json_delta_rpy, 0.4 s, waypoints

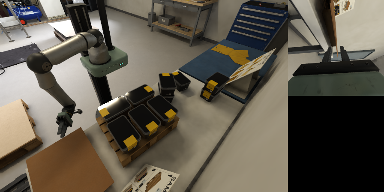R 325 -469 776, 84 -54 0, 0 0 100, 28. Base. Camera 921 -353 1484, -51 47 -73, 68 74 0

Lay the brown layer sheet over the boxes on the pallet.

{"arm": {"position": {"x": 47.7, "y": -1.4, "z": 0.3}}, "base": {"forward": 0.0, "left": 0.2, "turn_left": 0.0}}
